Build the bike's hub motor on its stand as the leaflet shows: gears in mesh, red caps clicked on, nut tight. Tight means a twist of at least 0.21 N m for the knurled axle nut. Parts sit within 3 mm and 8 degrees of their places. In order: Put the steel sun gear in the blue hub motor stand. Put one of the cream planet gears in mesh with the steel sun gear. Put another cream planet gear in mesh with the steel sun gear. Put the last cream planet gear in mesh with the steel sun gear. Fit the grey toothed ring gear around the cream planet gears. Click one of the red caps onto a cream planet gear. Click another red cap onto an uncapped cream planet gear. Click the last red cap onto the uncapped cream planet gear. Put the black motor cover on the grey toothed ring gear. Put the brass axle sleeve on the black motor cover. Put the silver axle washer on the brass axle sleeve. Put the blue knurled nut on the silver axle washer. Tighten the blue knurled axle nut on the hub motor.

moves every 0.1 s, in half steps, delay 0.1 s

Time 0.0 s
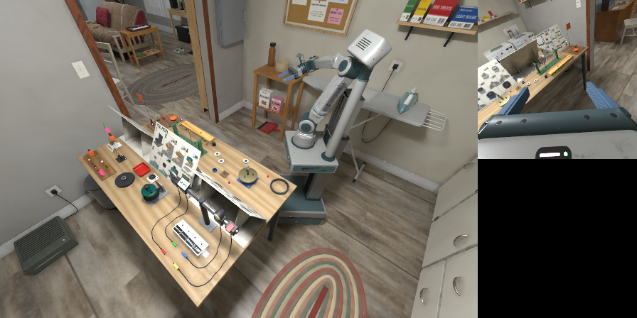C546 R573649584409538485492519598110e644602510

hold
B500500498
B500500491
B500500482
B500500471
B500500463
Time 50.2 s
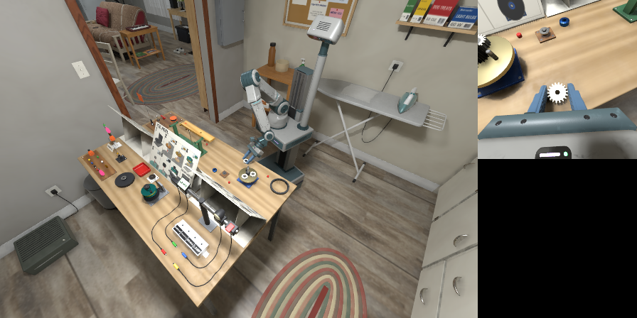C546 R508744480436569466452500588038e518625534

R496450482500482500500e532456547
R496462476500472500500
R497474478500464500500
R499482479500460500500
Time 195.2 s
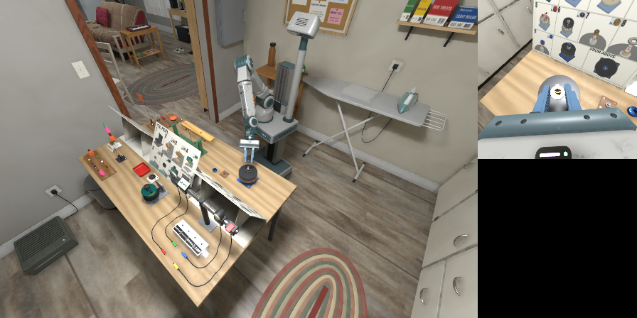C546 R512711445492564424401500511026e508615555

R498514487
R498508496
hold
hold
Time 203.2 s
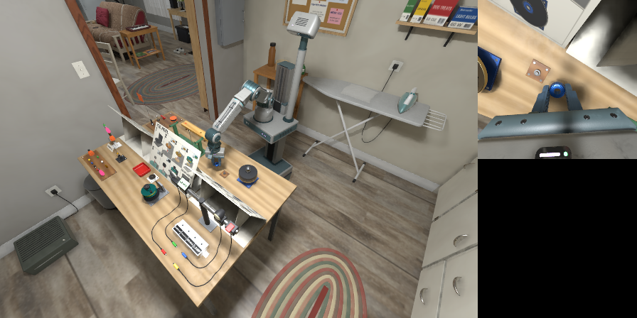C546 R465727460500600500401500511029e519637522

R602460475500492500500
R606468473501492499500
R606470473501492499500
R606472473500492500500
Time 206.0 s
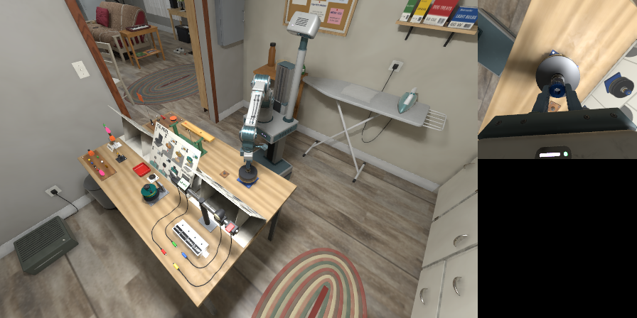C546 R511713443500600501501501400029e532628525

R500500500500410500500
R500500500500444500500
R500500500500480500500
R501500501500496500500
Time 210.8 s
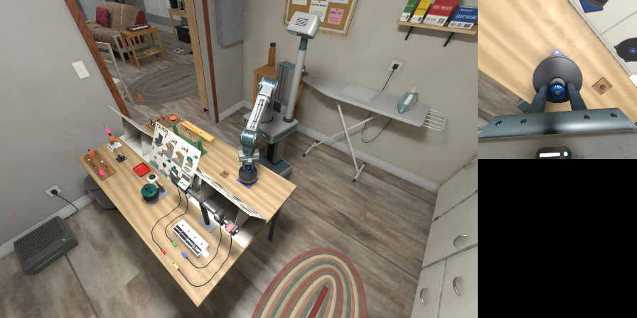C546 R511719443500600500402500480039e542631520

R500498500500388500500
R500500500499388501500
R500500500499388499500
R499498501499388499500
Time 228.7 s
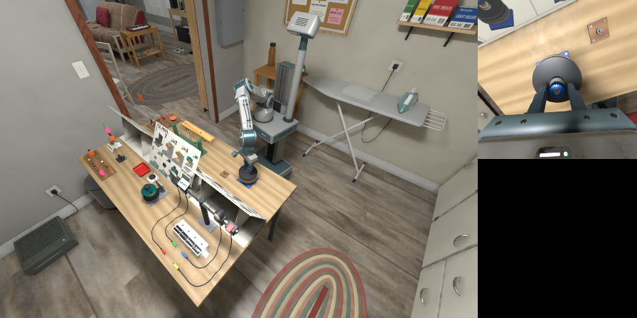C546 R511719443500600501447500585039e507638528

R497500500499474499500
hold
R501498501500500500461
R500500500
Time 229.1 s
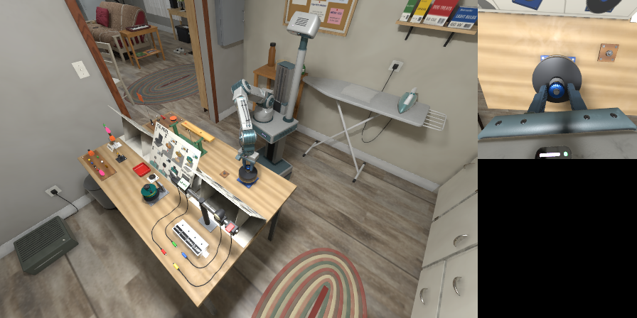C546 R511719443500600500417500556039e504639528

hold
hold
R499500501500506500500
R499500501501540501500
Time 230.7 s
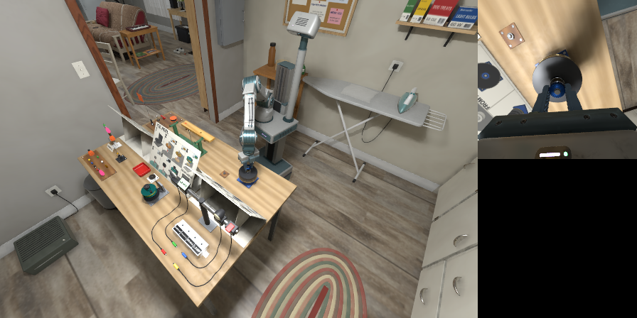C546 R511719443500600499593501537028e519632526

R500504503504606498500
R500504503504606498500
R500504503501606499500
R502504504501606499500
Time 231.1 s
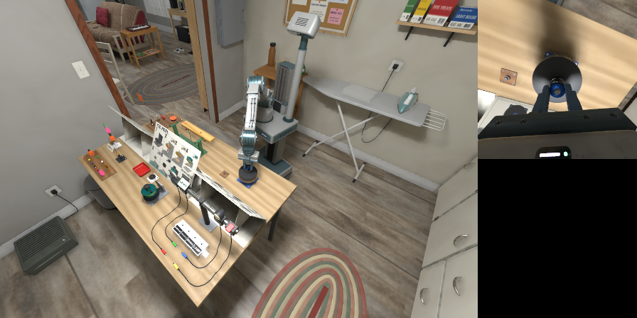C546 R511719443499600500595500469028e525631525

R502504504501606499500e518500495
R502504504501604499500
R502504504501604499500
R502506504503606497500
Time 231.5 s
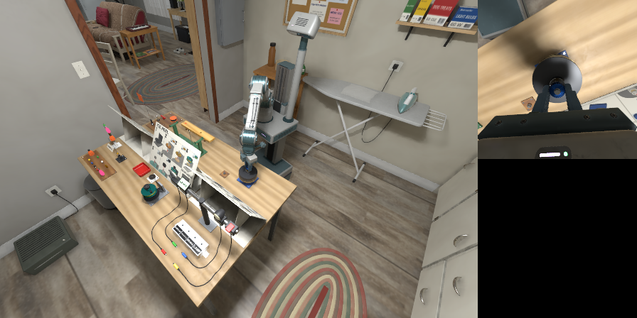C546 R511719443499600500537500407028e529630524

R503506503503606497500
R501506501501606499500
R501506501503604500500
R501506501503584500500
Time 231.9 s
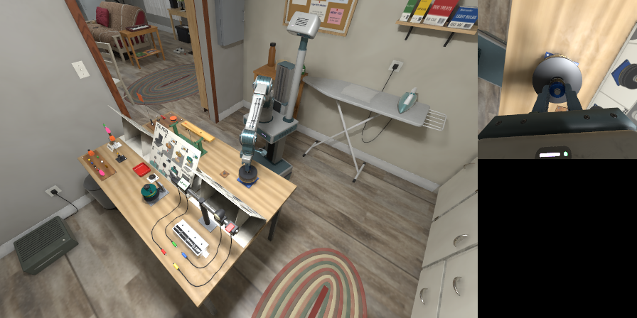C546 R511719443500600499469499405028e535630522

R501506501503562500500
R501506501503552500500
R501506501501548499500
R501506501501530499500
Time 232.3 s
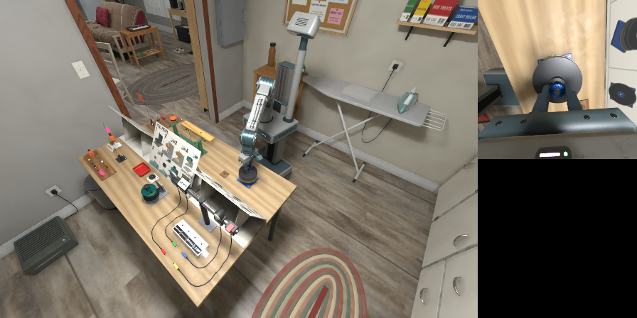C546 R511719443500600500423500436028e539631521

R501506501501512499500
hold
hold
R501506501501522501500
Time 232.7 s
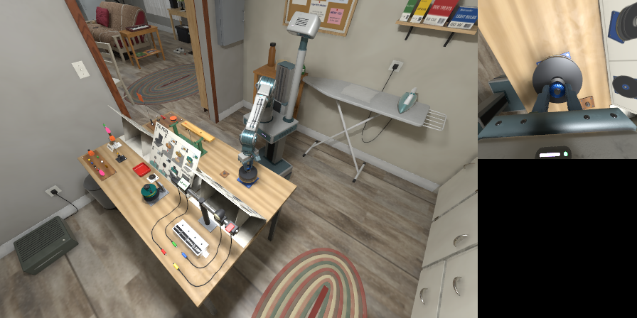C546 R511719443500600500418500443028e539631521

R501506501501542501500
R501506501501548499500
R501506501501550499500
R501506501501552499500
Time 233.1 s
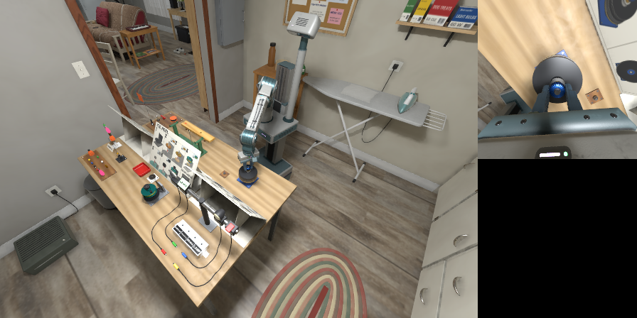C546 R511719443500600500406500467029e541631521

R501506499501548501500
R500506500501530501500
hold
hold
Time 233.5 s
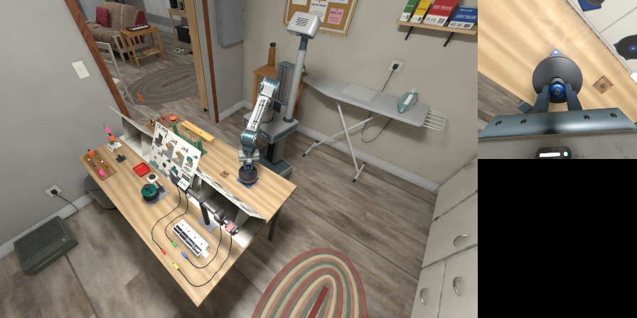C546 R511719443499600500400499493028e544632520

R500500500500500500500
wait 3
R500500500500500500520
hold
hold
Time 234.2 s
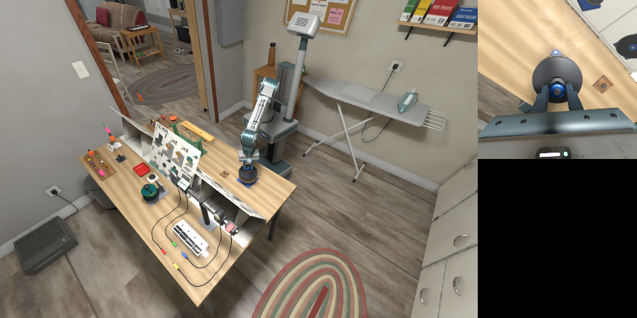C546 R511719443499600500400499494046e544632520

R500500500
R500498500
R500484500
R501466501
R506442520
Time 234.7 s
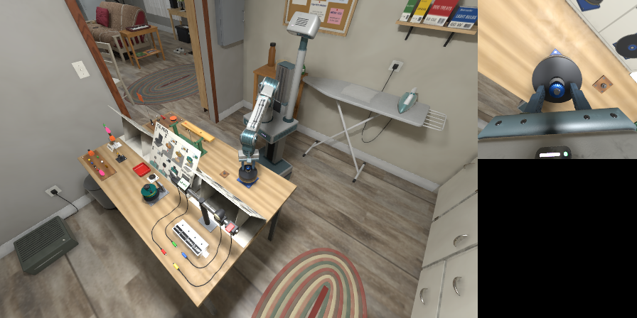C546 R511718443499600500400499494048e544632520

R510424542
R517426567
R522442588
R525454597
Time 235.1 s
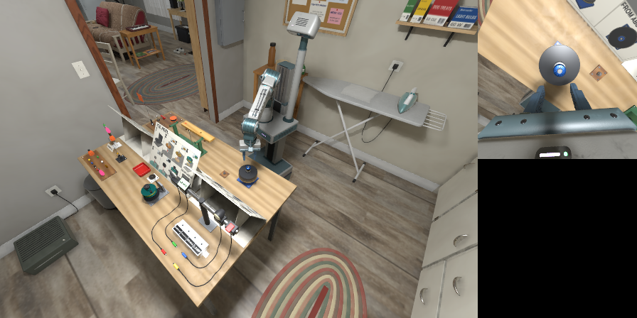C546 R513704451499600500400499494048e546622530

R524458598
R519466580
R512474558
R507488531
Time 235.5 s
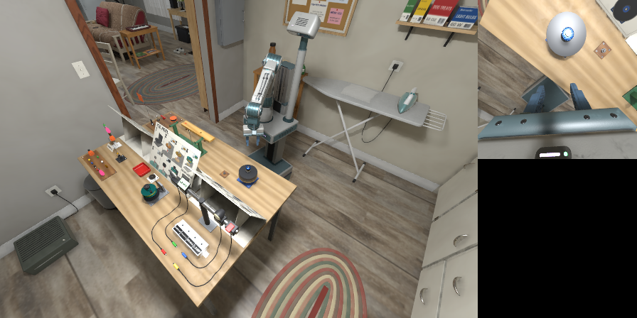C546 R518695471500600499400500494048e549608548

R503496511
hold
R500500500
hold
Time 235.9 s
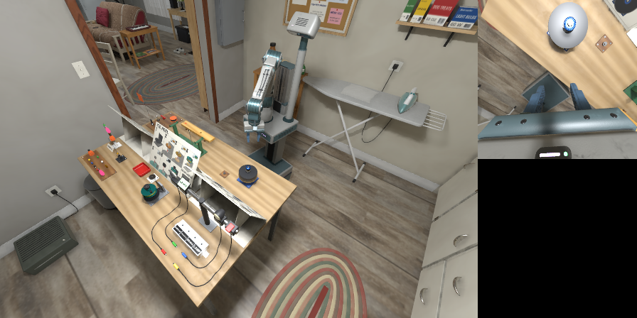C546 R519693475500600500400500494048e549606552

hold
hold
hold
hold
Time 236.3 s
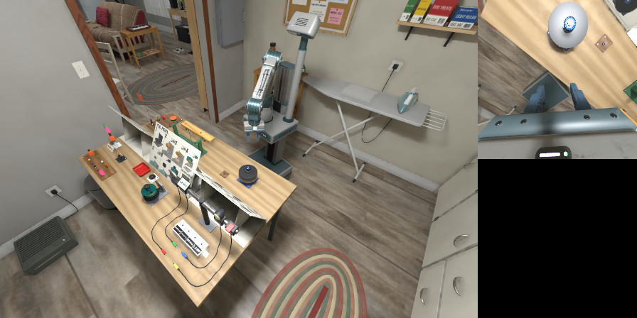C546 R519693475500600500400500494048e549606552

hold
hold
hold
hold
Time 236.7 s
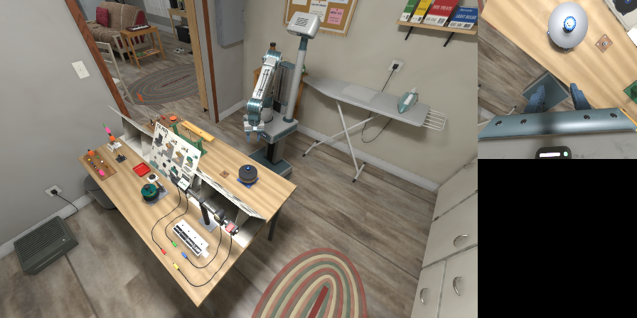C546 R519693475500600500400500494048e549606552

done
